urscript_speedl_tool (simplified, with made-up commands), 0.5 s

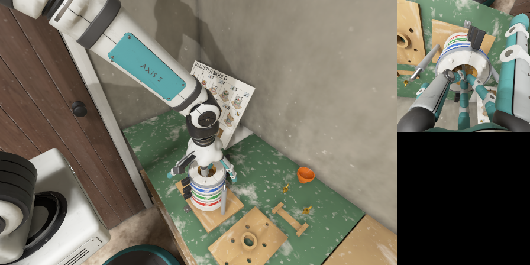R -3 479 374, 2 99 12, 11 -12 99, 6, tips 0 -6 146, 109 -35 133, 7 12 148, -7 12 148, -86 -28 147. Base. Camera 645, -4 66 75, 100 6 0

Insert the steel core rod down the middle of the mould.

speedl(in_tool([-0.001, 0.000, 0.007, 0.00, 0.00, 0.00]), a=5)
rq_move(255)
set_thumb([0.000, 0.000, 0.000])
set_index([0.000, 0.000, 0.000])
set_middle([0.000, 0.000, 0.000])
set_ring([0.000, 0.000, 0.000])
set_little([0.000, 0.000, 0.000])
set_base([0.000, 0.000, 0.000])
